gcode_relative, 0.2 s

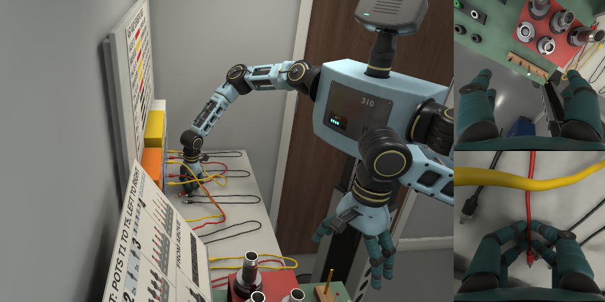R 351 -494 815, 0 -1 -100, -16 99 -1, 4, tips 19 -12 131, 19 9 131, -19 10 131, -19 -9 131. L 471 271 1175, 0 0 -100, 0 -100 0, 112, tips 19 66 131, 19 -66 131, -19 -66 131, -19 66 131. Base. Camera 952 484 1646, -54 -68 -49, -80 60 5

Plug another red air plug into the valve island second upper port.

T1 G91 G1 X-0.2 Y-0.2 Z2.8 A0.0 B0.0 C0.0 S0.5
T1 M100 (thumb) 0.0 1.8 0.1
T1 M100 (index) 0.0 -2.4 0.0
T1 M100 (middle) 0.0 -1.3 0.1
T1 M100 (ring) 0.0 2.2 0.1
